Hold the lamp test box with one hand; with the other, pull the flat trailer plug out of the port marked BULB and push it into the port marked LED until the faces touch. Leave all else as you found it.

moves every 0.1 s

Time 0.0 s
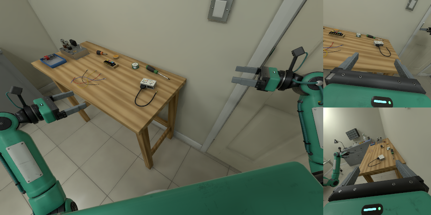C549 R569575358414516548550516585110e633623259 L411598346565522572575493434110e408650249

R499499499 L499499499
R496500501500500499500 L501499500503501504500
R491501503 L505499503507502510500
R484502508499499497500 L510498507514505519500
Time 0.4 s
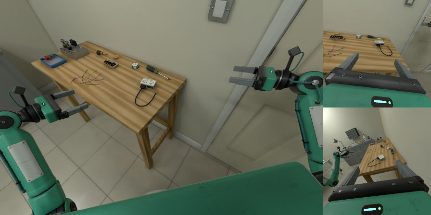C549 R567575359414516548550516585110e633622261 L412598347565524572574502433110e407650249

R475504513499498495500 L515498511521508529492
R470506516499498494500 L517498514524510535500
R470507516498498494500 L517498514526511538485
R471506515498499494500 L517498513525512537500
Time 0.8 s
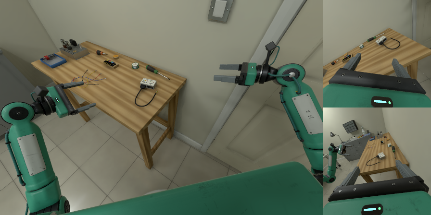C549 R554578367414526545549514586110e636615270 L420597354561531572543564436095e401647251

R471506515499499494500 L517499513525513537494
R472506514499498494500e494491531 L516499513524513537500
R472506514499498494496e490494532 L516499513524514537494
R472506514498499494500e487495532 L516500512523516537500
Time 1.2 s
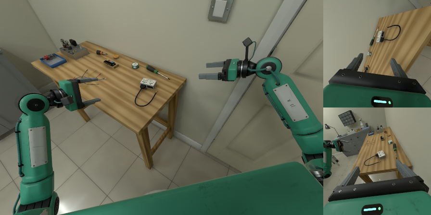C549 R541582373416535542548511587106e634610283 L428597360557538573485592463083e392642254

R473507514498499494494 L515500511522516537494
R473507514499498494500 L515499511522517537500
R474507513499498494497 L514500511521518537494
R476507512498498494500 L514501512521519537500
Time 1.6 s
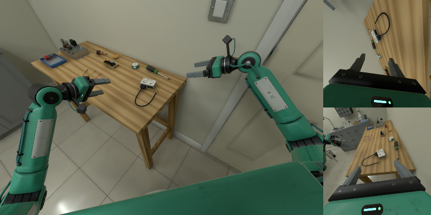C549 R530585380418543538546509588101e627609296 L435598366552546572431573503071e383634259

R475507512498498494497 L514501511521520537494
R476507512499499494500 L513501510520520536500
R477507512499499494497 L513501511519521537494
R478507511499498494500 L513502511518522536500e490478519
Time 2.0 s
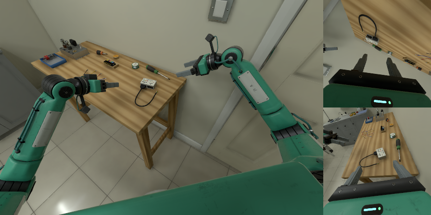C549 R520589386422551535545507589095e619609307 L441599371547553571412520544059e375624266

R478507511499498494497 L513502510518523536495
R478507511498498494500 L513503509518523536500
R479507511498499494500 L512503509517524536500
R480508510499499494500 L512503510516525536500
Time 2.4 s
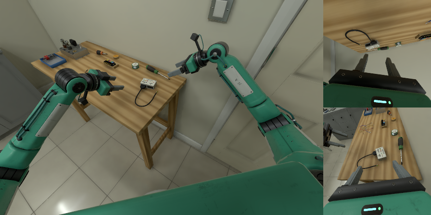C549 R511593391426559532543506590092e610607316 L447601376542559569440461570054e371614274

R480508510499498494495 L511503510515525535500
R481508510499498494500 L511503509515526535500
R481508509498499494497 L511504508514527535500
R482508508498499494500 L511504508513528535500
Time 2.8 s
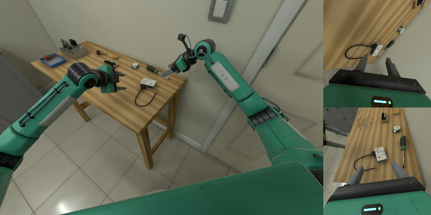C549 R502597396431567528541504591084e601605323 L452603380536565567500428570054e370603282

R483508508499498494497 L510504508513528535500
R484508509499498494500 L510504508513529534500
R483508508499498494500 L510505508512530534500
R484508507499498494500 L509506507511530533500
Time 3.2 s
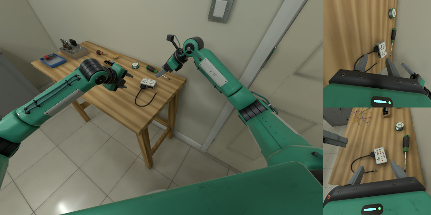C549 R495601400437573524538502592081e592602329 L456605384530570564564435541054e371592290

R485509507498499494495 L509506507510531533500
R485509507498499494500 L508506507509531533500
R486509507499498494500 L508506507509532533500
R486509507499498493500 L508507507508532532500
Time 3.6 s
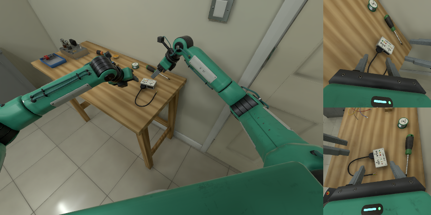C549 R489605403442579521536501593076e584599333 L459608387525575562595468500054e373581296

R485509507499498493500 L509507507507532531500
R483512509498498493500 L510510509505523522500
R479517510498498493500 L513514512502510509500
R480516509499499495500e470497506 L512514511
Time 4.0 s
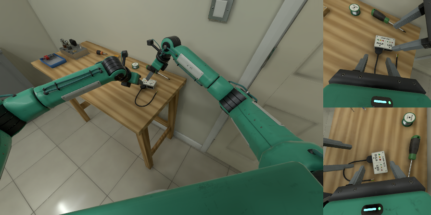C549 R480612408451586517533500594076e573595337 L465614393521578559594500467054e379576302

R486510506 L508510507
R494505502 L504504503
hold
L501499499
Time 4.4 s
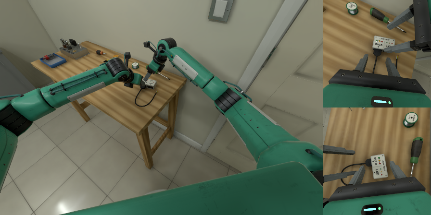C549 R478615409452586517533500594076e568595338 L466617394521578559594500467054e382578303

R500499499
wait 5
R500498498 L500498498
hold
hold
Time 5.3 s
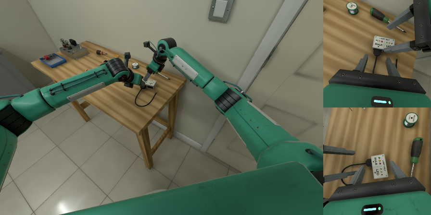C549 R478614409452586517533500594076e568595338 L466616394521578559594500467054e382578303

hold
R499503500500500500497 L501502500
R498508501 L501505500500501500497
R497514502500500500497 L502510501
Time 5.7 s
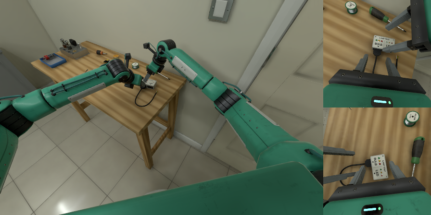C549 R477617410452586517533500594071e567596338 L467618394522578559594500466054e382578303

R498517501500500500496 L502515503
R499517500 L503517505
R500514500 L503517506
R500510499 L504515507
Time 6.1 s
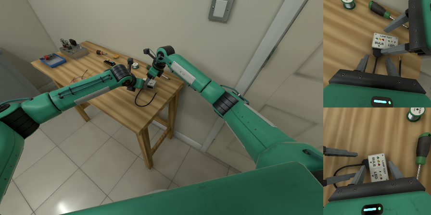C549 R476625410452586517533500594069e567598336 L468626397521578559594500466051e384582304

R500506499500500500495 L504514508501500500495
L503512508
R500499499501500500460 L503508507500500500500
R501498499501500500460 L502504505
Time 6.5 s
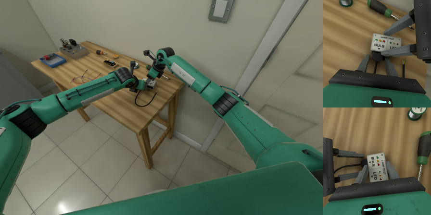C549 R476626410452586517533500594054e567599336 L469631401522578559594500466046e388584305

R501499499500500500490 L501501502500500500496
R500500499500500500490 L500500500
R500500499500500500490
L500499499500500500460
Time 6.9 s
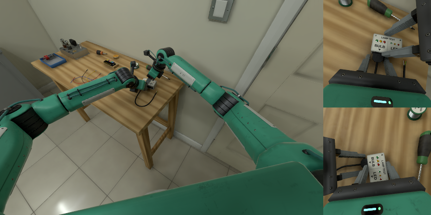C549 R477626410452586517533500594054e567599336 L470631401522578559594500466033e389585306

L501499499500500500460
L500499499500500500490
L500499499500500500490
L500499499500500500490
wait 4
L498499497
L497499494
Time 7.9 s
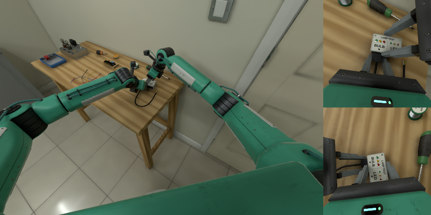C549 R476626410452586516533501594054e567599336 L469631401522578559594500466031e388585306

L496499492
L496499491500499500500
L497499491500495501500
L498499492499492501500
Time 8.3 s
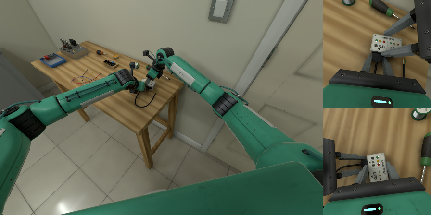C549 R475626409451586514531502595054e566599336 L469631399519577561595500470031e387585305

L498499493499494500500
L497500494499499500500
L496500494499505500500
L495500494499510501500
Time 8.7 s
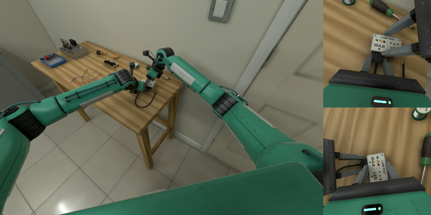C549 R475626409451586514531502595054e566599336 L468631399521577560594500467031e387585304

L496500494499507501500
hold
L498500493499494501500
L499500493499489500500
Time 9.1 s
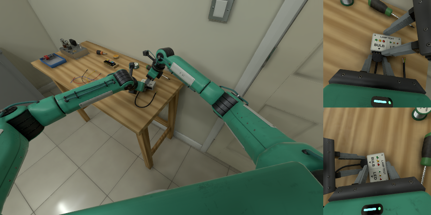C549 R475626408451586514530502595054e566599336 L468631399520577561595500468031e386585304

L499500493498491500500
L498500494498497501500
L496500494499505501500
L496500494499510500500
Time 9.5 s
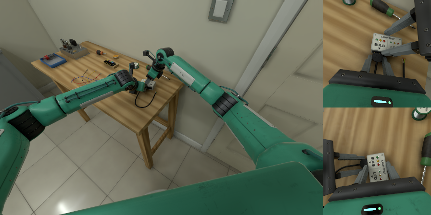C549 R475626408451586514531502595054e566599336 L468631399521577561594500467031e386585304

L496500494499507500500
hold
L498500494498495501500
L499500493498489501500
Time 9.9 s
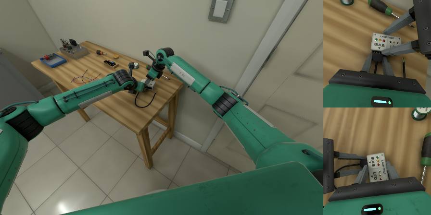C549 R475626409451586514531502595054e566599336 L468631399522577560594500466031e386585304

L499500493499491501500
L498500494499497500500
L496500494499505500500
L496500494499510501500
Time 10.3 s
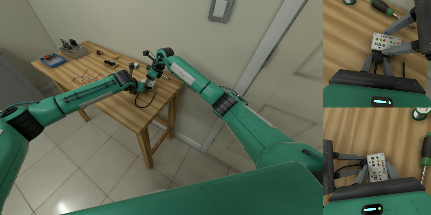C549 R475626409451586514531502595054e566599336 L468631398521577561594500467031e386585304

L496500494499507501500
hold
L500499497499495500500
L502498498499490500500
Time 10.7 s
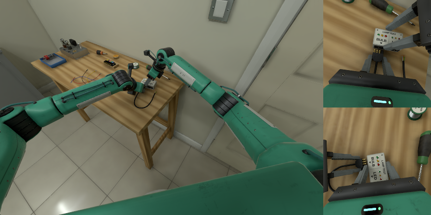C549 R477626410452586517533500594054e567599336 L467631397520578560595500468031e385585303

L502499498500492500500
hold
R500500499 L499499499500502500500
L499499499500505500500
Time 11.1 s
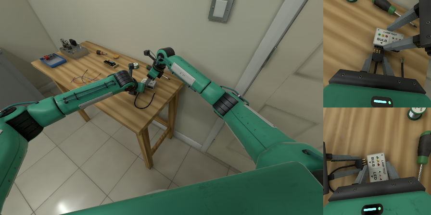C549 R476626410452586517533500594054e567599336 L467631396519578560596500471031e385585304

hold
hold
hold
L505499495500501500500
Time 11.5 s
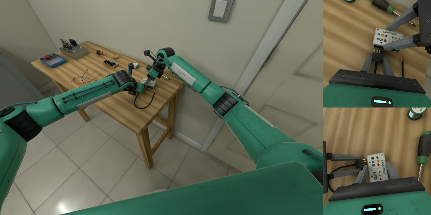C549 R477626410452586517533500594054e567599336 L467631396520578560595500469031e385585303

L510499491500502500500
L516499489
L519499490500501500500
L518498493
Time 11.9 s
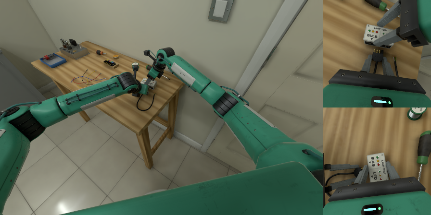C549 R477626410452586517533500594054e567599336 L473631393521578559594500467031e387586304

L515498497500501500500
L509498500
L504499502
hold
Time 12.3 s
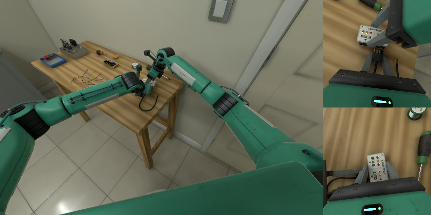C549 R476626410452586517533500594054e567599336 L478631393522578559594500466031e390586306

hold
hold
hold
hold
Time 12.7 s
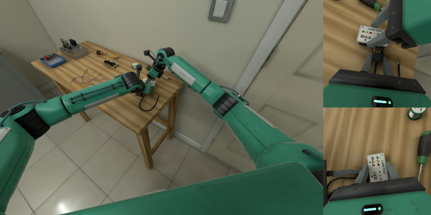C549 R476626410452586517533500594054e567599336 L478631393522578559594500466031e390586306

hold
hold
L501499502
L503500504
L504499506
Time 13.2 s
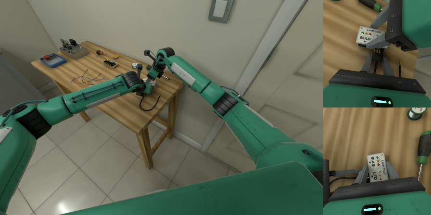C549 R476626410452586517533500594054e567599336 L479631394522578559594500466031e391586307

L503499507
L503499509
L505499511
L504499509
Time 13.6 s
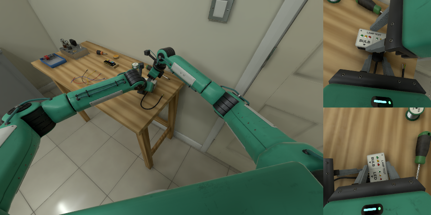C549 R477626411453586518533498594054e567599336 L480631397521578558594500466031e394585308

L503499505
L503499504501497500500
L504499505501494500500
hold
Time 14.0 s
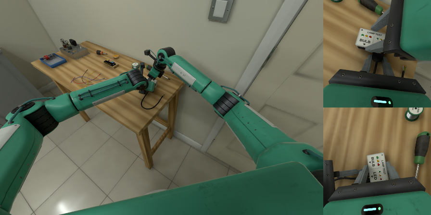C549 R478626412453586518533498594054e567599336 L481631398518579559596500472031e396585309

L502498504
L501498504502505499500
L500498504502510499500
L501498505502509500500
